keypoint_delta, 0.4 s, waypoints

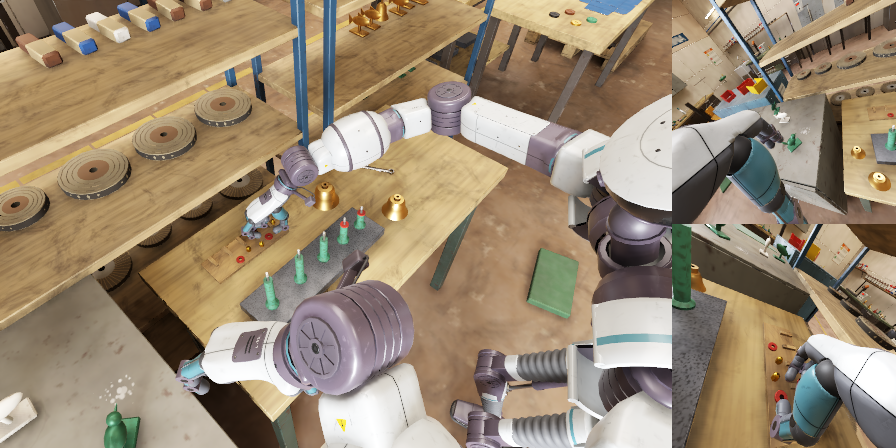R -179 967 754, 0 100 0, -95 0 -33, 19, tips 24 31 133, 26 86 135, 9 54 93. L -90 555 188, 0 100 1, 99 0 -10, 119, tips 21 14 152, 30 -130 154, 6 -130 154. Base. Camera 992, 2 77 64, 100 -3 0

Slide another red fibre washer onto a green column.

R500515504496499498505499500t500500500i500500500m500500500 L500500499 B500500500
